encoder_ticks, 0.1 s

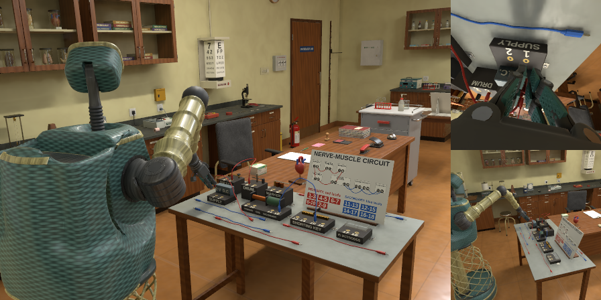R joints 117 -14 25 77 -79 -41 110, 927 79 107, 53 -24 -81, 43 90 1, 11. Torso joints 679. Base. Camera -900 -942 817, 87 44 -24, 44 -90 -4
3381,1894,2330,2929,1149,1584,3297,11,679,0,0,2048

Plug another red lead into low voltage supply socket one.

3378,1892,2328,2926,1149,1582,3296,0,679,0,0,2048
